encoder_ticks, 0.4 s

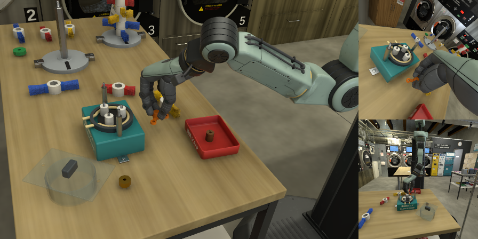R joints 10 10 107 -31 -91 47, 578 -184 70, 2 -4 -100, 43 -90 5, 9, tips 20 41 149, 31 69 150, 8 69 151, -13 48 73. Torso joints 650. Camera 837 472 567, -35 -72 -59, -92 39 8
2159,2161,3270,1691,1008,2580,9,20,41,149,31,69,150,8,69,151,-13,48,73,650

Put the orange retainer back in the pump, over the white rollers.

2161,2269,3254,1703,942,2506,0,20,49,147,30,65,149,8,64,149,-13,50,69,650
